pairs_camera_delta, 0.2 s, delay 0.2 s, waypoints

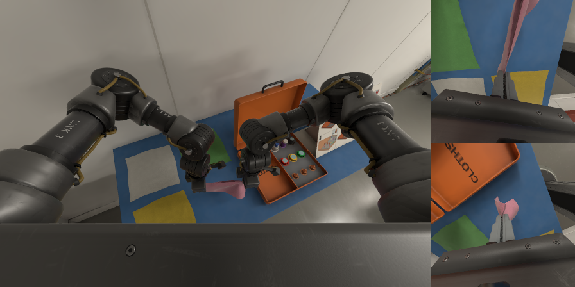R 122 154 665, 0 54 84, 8 84 -54, 2. L -61 167 657, 0 54 84, 8 84 -54, 3. Base. Head 0 57. Camera 801, 0 -54 -84

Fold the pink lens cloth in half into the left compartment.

R: position x=-11 y=-3 z=-6 rotation rx=+0.0 ry=+7.2 rz=+11.1 grip=-1 | L: position x=-9 y=-38 z=+17 rotation rx=+0.0 ry=+6.9 rz=+10.7 grip=-2
